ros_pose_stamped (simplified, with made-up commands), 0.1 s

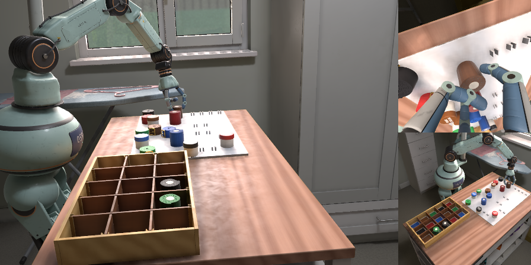R 438 401 51, 17 -19 -97, 66 -71 26, 57, tips 0 28 102, 36 20 147, -35 20 147. Base. Camera 441 -1333 475, 6 95 -30, 100 -8 -4
pose: {position: {x: 0.4379, y: 0.4012, z: 0.0513}, orientation: {x: 0.922, y: 0.364, z: 0.047, w: 0.122}}
gripper: {position: 0.0574}
thumb: {thumb_x: 0.0000, thumb_y: 0.0283, thumb_z: 0.1019}
index: {index_x: 0.0356, index_y: 0.0205, index_z: 0.1469}
middle: {middle_x: -0.0353, middle_y: 0.0203, middle_z: 0.1470}
base: {forward: 0.0000, left: 0.0000, turn_left: 0.000}

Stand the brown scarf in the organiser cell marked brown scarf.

pose: {position: {x: 0.4378, y: 0.4012, z: 0.0515}, orientation: {x: 0.922, y: 0.364, z: 0.047, w: 0.121}}
gripper: {position: 0.0565}
index: {index_x: 0.0332, index_y: 0.0190, index_z: 0.1469}
middle: {middle_x: -0.0329, middle_y: 0.0189, middle_z: 0.1471}
